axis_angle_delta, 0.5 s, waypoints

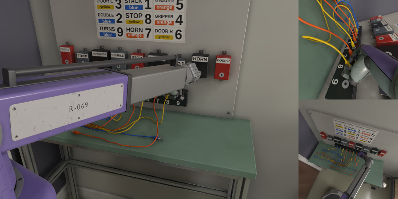R 882 82 896, 57 14 -81, -17 98 6, 0, tips 21 36 105, 19 59 103, 7 32 70, -7 29 64, -17 31 57. Base. Camera -33 -403 1367, 76 49 -42, 54 -84 -1

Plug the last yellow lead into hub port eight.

position: 0.1 0.0 0.0; gripper: 0.8; thumb: -0.2 -0.8 0.0; index: -0.1 0.8 0.2; middle: -0.1 0.3 1.0; ring: -0.1 0.0 0.6; little: 0.0 0.0 0.7
base: 0.0 0.0 0.0
